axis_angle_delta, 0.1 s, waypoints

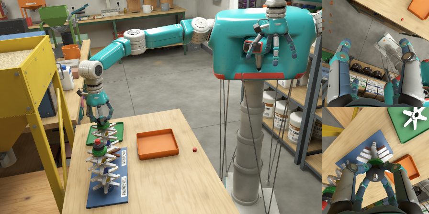R 458 -656 1067, 0 1 -100, -47 89 1, 30, tips 0 -21 123, 20 0 122, 0 23 122, -24 0 123. L 418 -18 1305, 0 0 -100, 0 -100 0, 126, tips 0 73 123, 73 0 123, 0 -73 123, -73 0 123. Base. Camera 1358 -209 1597, -87 -19 -46, -17 98 -8

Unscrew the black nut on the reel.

right position: 0.2 0.0 0.0; rotation: -0.01 -0.01 1.00 34.6; gripper: 1.6; thumb: 0.0 1.6 -0.8; index: -2.2 -0.2 -1.2; middle: 0.0 -2.2 -1.1; ring: 2.3 -0.2 -1.1
left position: 0.1 0.1 0.0
base: 0.1 0.0 0.0
